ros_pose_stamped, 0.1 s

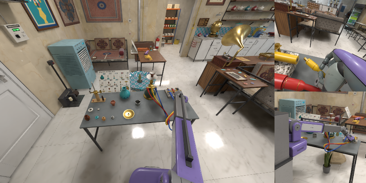R 854 -335 43, 42 -3 -91, -8 -100 0, 0, tips 17 38 103, 19 58 106, 7 33 70, -8 29 64, -17 31 57. Base. Camera 41 175 858, 76 4 -65, 5 -100 0
pose: {position: {x: 0.8536, y: -0.3348, z: 0.0429}, orientation: {x: 0.976, y: -0.041, z: 0.214, w: 0.009}}
gripper: {position: 0.0000}
thumb: {thumb_x: 0.0166, thumb_y: 0.0383, thumb_z: 0.1028}
index: {index_x: 0.0189, index_y: 0.0584, index_z: 0.1057}
middle: {middle_x: 0.0070, middle_y: 0.0325, middle_z: 0.0696}
ring: {ring_x: -0.0077, ring_y: 0.0290, ring_z: 0.0644}
little: {little_x: -0.0170, little_y: 0.0311, little_z: 0.0567}
base: {forward: 0.0000, left: 0.0000, turn_left: 0.000}

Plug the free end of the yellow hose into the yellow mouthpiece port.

pose: {position: {x: 0.8565, y: -0.3294, z: 0.0474}, orientation: {x: 0.979, y: -0.019, z: 0.202, w: 0.000}}
thumb: {thumb_x: 0.0208, thumb_y: 0.0589, thumb_z: 0.0885}
index: {index_x: 0.0237, index_y: 0.0371, index_z: 0.0866}
middle: {middle_x: 0.0070, middle_y: 0.0329, middle_z: 0.0696}
ring: {ring_x: -0.0079, ring_y: 0.0292, ring_z: 0.0632}
little: {little_x: -0.0165, little_y: 0.0311, little_z: 0.0574}
